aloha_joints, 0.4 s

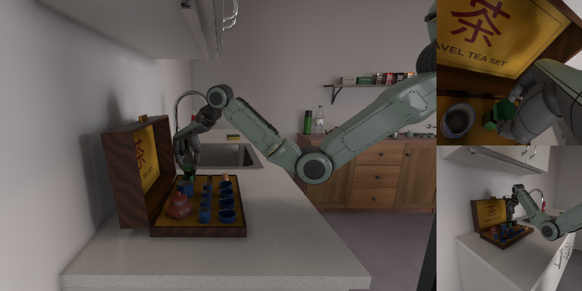R joints 13 41 91 -9 -96 13, 757 -167 109, 0 1 -100, 87 -49 -1, 22, tips 19 28 149, 20 84 150, 8 55 75, -13 52 67. Torso joints 620. Base. Camera 628 582 354, 3 -97 -23, -100 -3 0
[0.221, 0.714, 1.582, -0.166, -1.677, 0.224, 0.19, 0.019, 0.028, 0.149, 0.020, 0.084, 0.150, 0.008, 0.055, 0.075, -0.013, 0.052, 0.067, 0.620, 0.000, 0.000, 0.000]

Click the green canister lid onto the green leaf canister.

[0.219, 0.696, 1.604, -0.170, -1.661, 0.223, 0.06, 0.022, 0.047, 0.144, 0.022, 0.066, 0.145, 0.008, 0.055, 0.075, -0.013, 0.052, 0.067, 0.619, 0.000, 0.000, 0.000]
